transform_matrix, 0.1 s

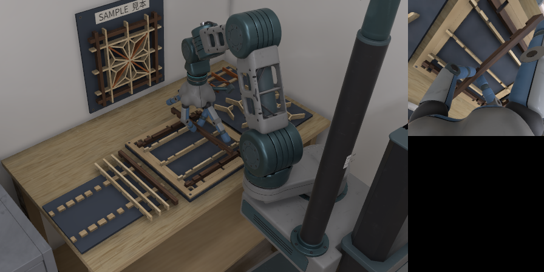R 458 107 885, -4 0 -100, -11 99 0, 8, tips 0 -14 156, 129 0 133, 0 13 158, -129 0 133. Base. Camera -408 785 1759, 59 -49 -64, -60 -80 5
matrix: -0.993 -0.112 -0.038 0.458 -0.112 0.994 -0.003 0.107 0.038 0.001 -0.999 0.885; gripper: 0.008; thumb: 0.000 -0.014 0.156; index: 0.129 0.000 0.133; middle: 0.000 0.013 0.158; ring: -0.129 0.000 0.133
base: 0.000 0.000 0.000

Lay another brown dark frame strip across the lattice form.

matrix: -0.993 -0.108 -0.045 0.464 -0.108 0.994 -0.001 0.054 0.044 0.004 -0.999 0.883; gripper: 0.000; thumb: 0.000 -0.009 0.154; index: 0.128 0.000 0.133; middle: 0.000 0.005 0.155; ring: -0.128 0.000 0.133
